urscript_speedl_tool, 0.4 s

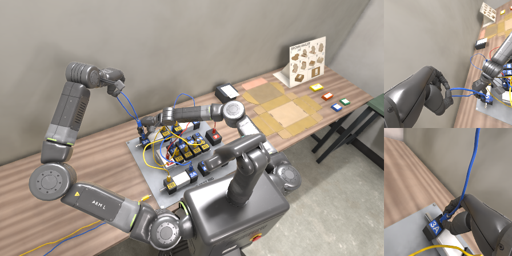R -160 968 755, -18 98 -9, -85 -11 51, 7, tips 15 37 124, 24 60 125, 7 58 125, -11 43 56, -22 42 51. L -222 610 677, 5 98 19, -28 19 -94, 0, tips 17 -38 107, 19 -52 109, 7 -45 63, -10 -43 56, -22 -42 51. Base. Camera 1863, 7 76 64, 100 -10 0

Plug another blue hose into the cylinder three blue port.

speedl(in_tool([0.004, 0.010, -0.027, 0.00, 0.00, 0.00]), a=5) # right
rq_move(255) # right
set_thumb([0.000, 0.000, 0.000]) # right
set_index([0.000, 0.000, 0.000]) # right
set_middle([0.000, 0.000, 0.000]) # right
set_ring([0.000, 0.000, 0.000]) # right
set_little([0.000, 0.000, 0.000]) # right
speedl(in_tool([-0.001, -0.001, 0.001, 0.00, 0.00, 0.00]), a=5) # left
rq_move(255) # left
set_thumb([0.000, 0.000, 0.000]) # left
set_index([0.000, 0.000, 0.000]) # left
set_middle([0.000, 0.000, 0.000]) # left
set_ring([0.000, 0.000, 0.000]) # left
set_little([0.000, 0.000, 0.000]) # left
set_base([0.000, 0.000, 0.000])
